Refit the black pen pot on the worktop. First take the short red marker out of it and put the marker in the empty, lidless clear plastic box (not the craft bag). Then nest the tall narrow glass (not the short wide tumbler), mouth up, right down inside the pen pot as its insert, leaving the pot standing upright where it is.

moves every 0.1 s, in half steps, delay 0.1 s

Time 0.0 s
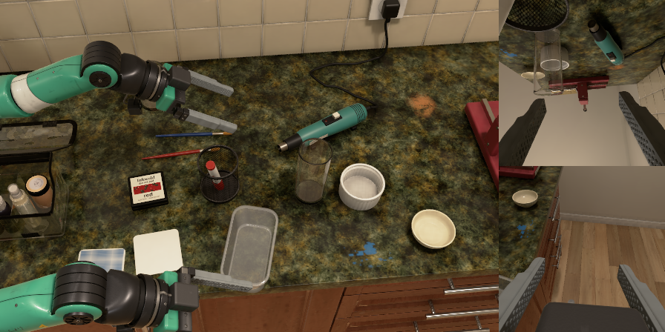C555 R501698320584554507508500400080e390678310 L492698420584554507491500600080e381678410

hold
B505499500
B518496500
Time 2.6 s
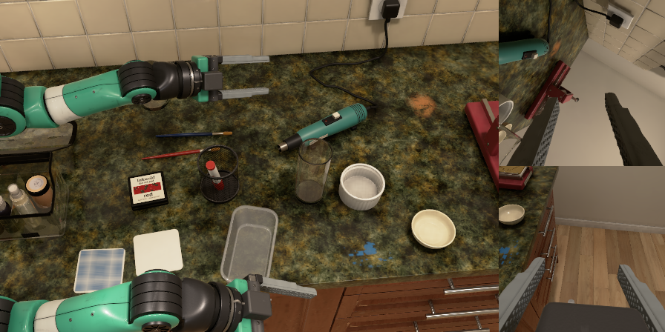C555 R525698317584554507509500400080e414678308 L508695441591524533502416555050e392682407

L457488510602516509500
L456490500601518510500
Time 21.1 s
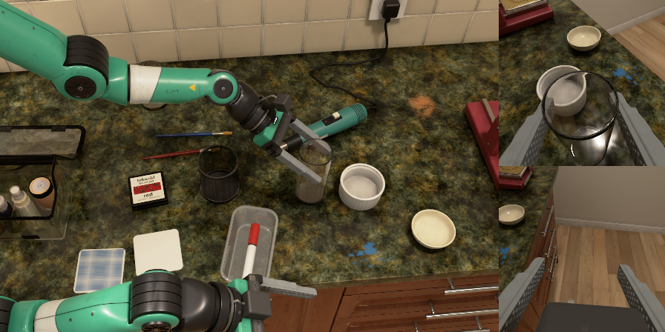C555 R525698317584554507508500400080e414678308 L536719402577557472466500406063e431663412

L500500500500500500490
L500500500500500500490
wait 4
L501490498
L501478498
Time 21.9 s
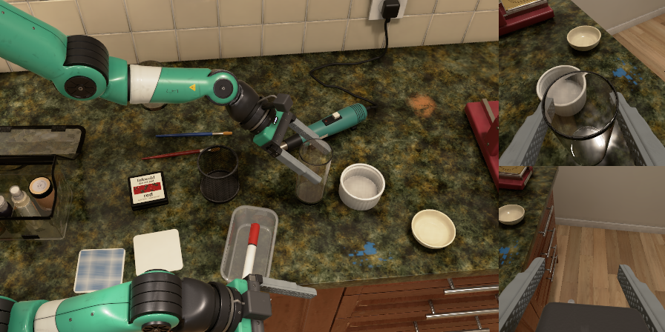C555 R525698317584554507508500400080e414678308 L536719402577557472466500406063e431663412

L501456498
L498438499
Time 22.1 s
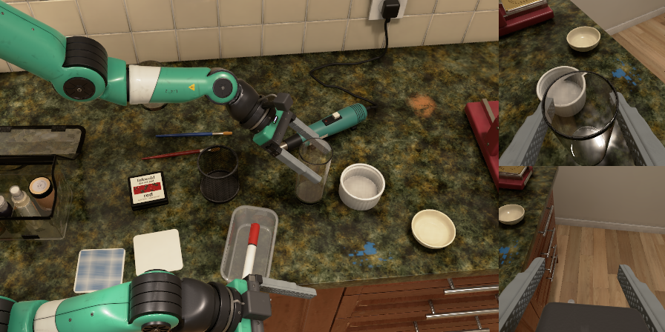C555 R525698317584554507508500400080e414678308 L536717402577558472466500406063e431663412

L487420502
L473412503
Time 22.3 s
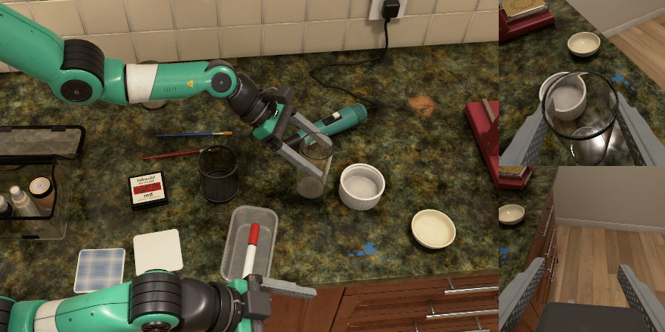C555 R525698317584554507509500400080e414678308 L536714401577558472465500406063e429664411

L452406507
L435408508
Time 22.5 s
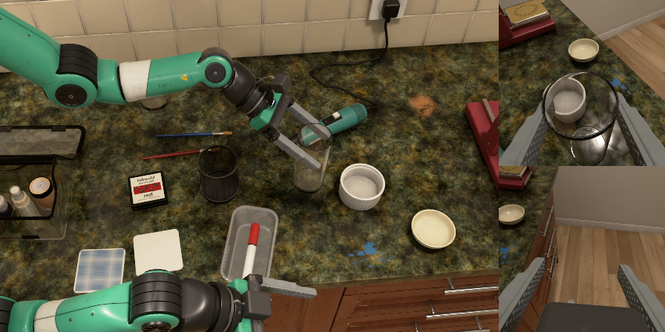C555 R525698317584554507509500400080e414678308 L533705402577558472465500406063e426667411

L421414509
L414424508
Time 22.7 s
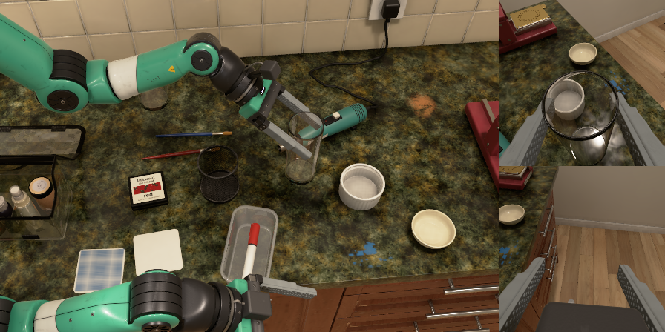C555 R525698317584554507509500400080e414678308 L529700402577558472466500406063e422670411

L405442507
L397462509
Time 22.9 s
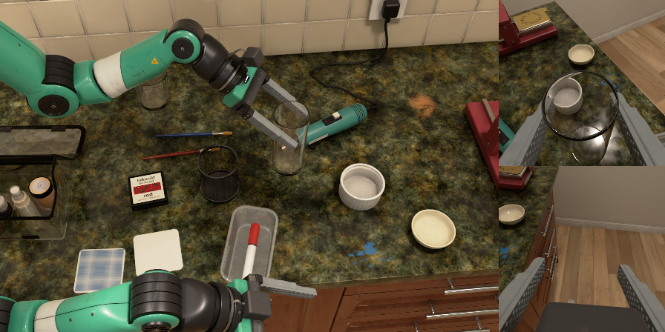C555 R525698317584554507509500400080e414678308 L521692403577558472466500406063e417673411

L390482510
L386496509
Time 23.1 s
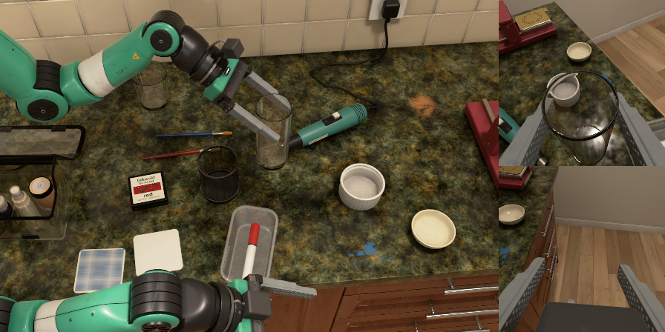C555 R525698317584554507509500400080e414678308 L513689404577558472466500406063e412675411

L387504508
L394506507
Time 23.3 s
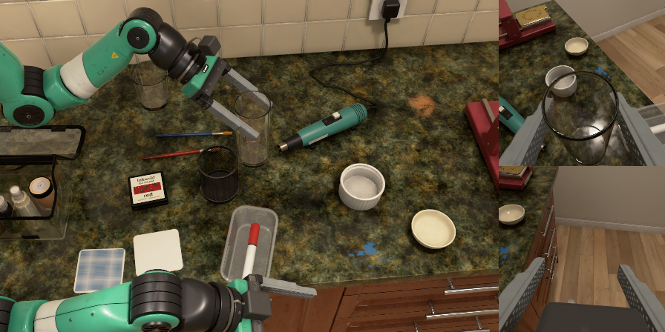C555 R525698317584554507509500400080e414678308 L503689405577557472466500406063e405678410

L414506505
L438504503
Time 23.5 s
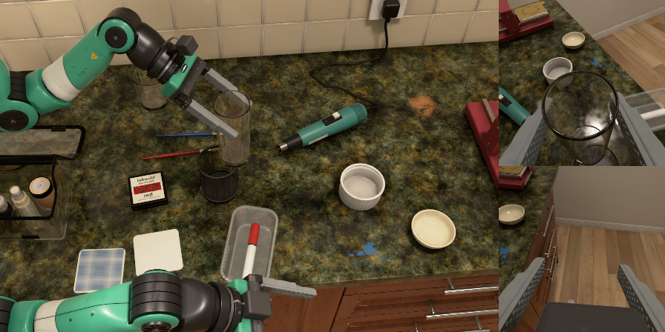C555 R525698317584554507509500400080e414678308 L495689406577557472466500406063e397681409

L465502500
L484500500
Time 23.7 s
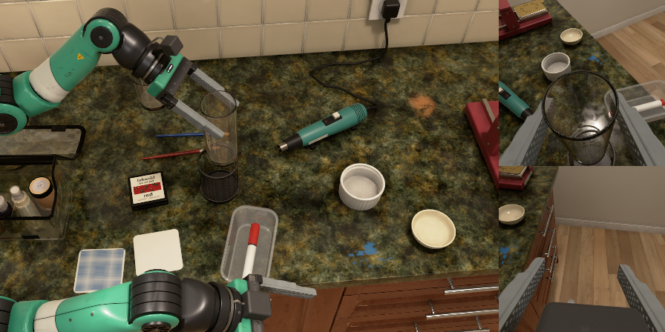C555 R525698317584554507509500400080e414678308 L490690406577557472466500406063e392682408

hold
hold
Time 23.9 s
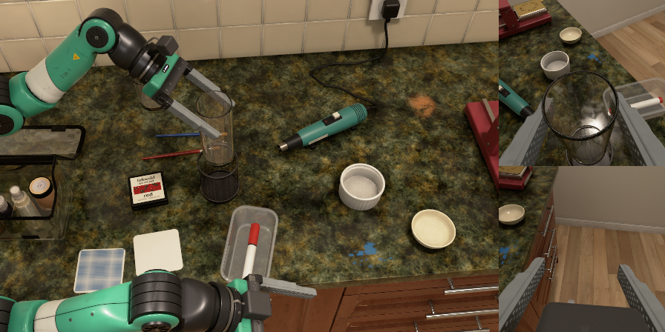C555 R525698317584554507509500400080e414678308 L489690406577557472466500406063e390682408

hold
L500506500
L500516500
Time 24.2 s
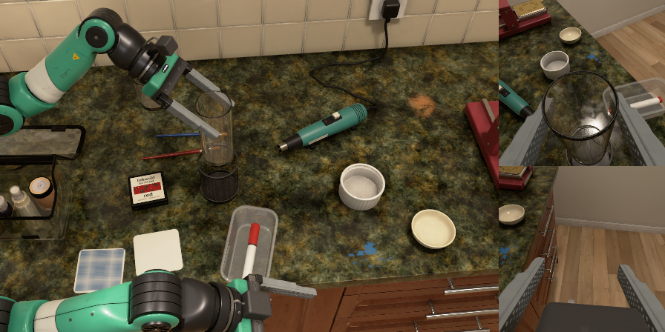C555 R525698317584554507508500400080e414678308 L489690406577557472466500406063e390682408

L500536500
L500554500
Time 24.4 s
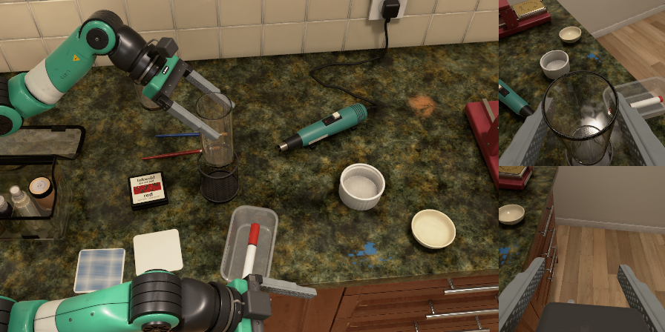C555 R525698317584554507508500400080e414678308 L489691406577557472466500406063e390682408

L500576500
L500592500
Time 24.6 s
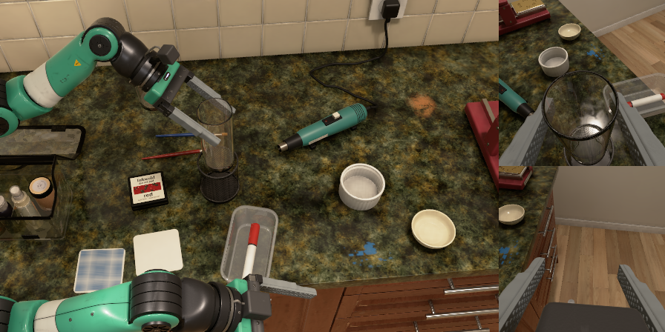C555 R525698317584554507508500400080e414678308 L489696406577557472465500406063e388682407

L499600502
L497596501
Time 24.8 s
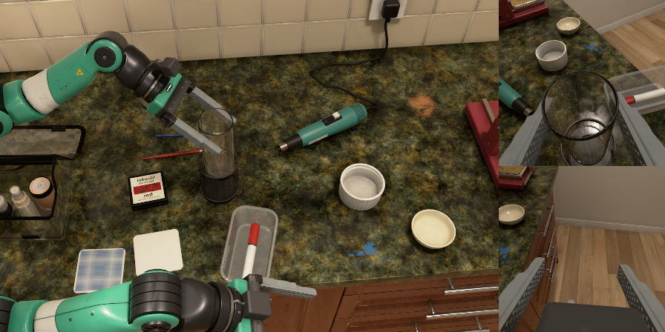C555 R525698317584554507508500400080e414678308 L489703406577557472465500406063e386682407

L497580501
L497560501
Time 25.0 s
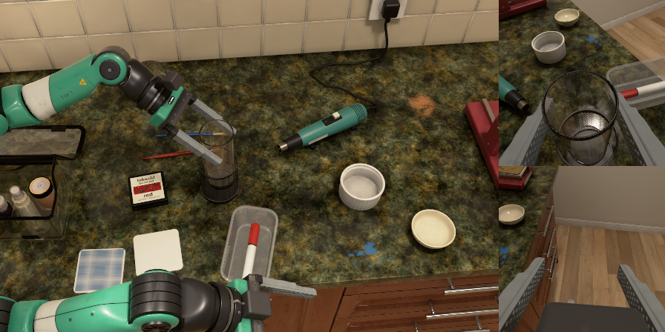C555 R525698317584554507508500400080e414678308 L489709406577557472465500406063e384682406

L497538501
L499522502
